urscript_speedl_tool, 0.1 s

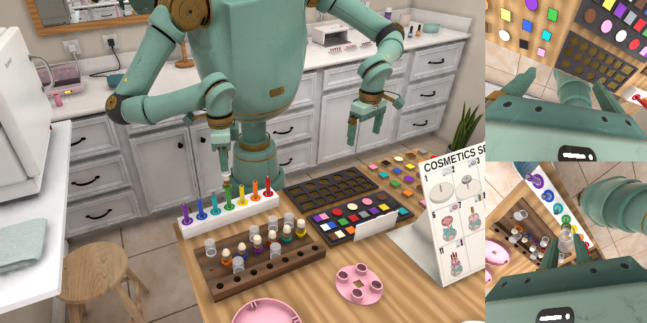R -80 513 768, 0 100 0, -1 0 100, 28. L 351 542 930, -1 100 0, -83 0 -56, 110. Base. Camera 713, -3 55 83, 100 6 0

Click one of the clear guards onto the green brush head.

speedl(in_tool([-0.002, -0.001, 0.071, 0.00, 0.00, 0.00]), a=5) # right
rq_move(255) # right
speedl(in_tool([0.000, 0.000, 0.000, 0.00, 0.00, 0.00]), a=5) # left
rq_move(0) # left
set_base([0.000, 0.000, 0.00])
